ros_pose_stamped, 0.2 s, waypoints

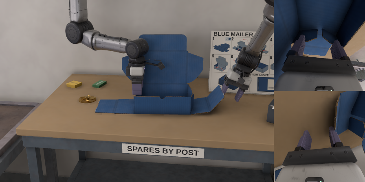R 138 -418 61, -14 32 -94, -37 86 34, 54. L -8 -59 87, 0 -1 -100, -93 -37 0, 78. Base. Camera -1282 -699 622, 83 42 -36, 45 -89 -1
right_pose: {position: {x: 0.1376, y: -0.4182, z: 0.0611}, orientation: {x: 0.196, y: -0.965, z: -0.171, w: 0.036}}
right_gripper: {position: 0.0543}
left_pose: {position: {x: -0.0084, y: -0.0594, z: 0.0869}, orientation: {x: 0.828, y: -0.560, z: 0.001, w: 0.003}}
left_gripper: {position: 0.0781}
base: {forward: 0.0000, left: 0.0000, turn_left: 0.000}

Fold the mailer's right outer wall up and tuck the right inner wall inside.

right_pose: {position: {x: 0.1315, y: -0.4036, z: 0.0946}, orientation: {x: 0.196, y: -0.974, z: -0.116, w: 0.026}}
right_gripper: {position: 0.0717}
left_pose: {position: {x: -0.0078, y: -0.0555, z: 0.0769}, orientation: {x: 0.829, y: -0.560, z: -0.001, w: 0.001}}
left_gripper: {position: 0.0780}
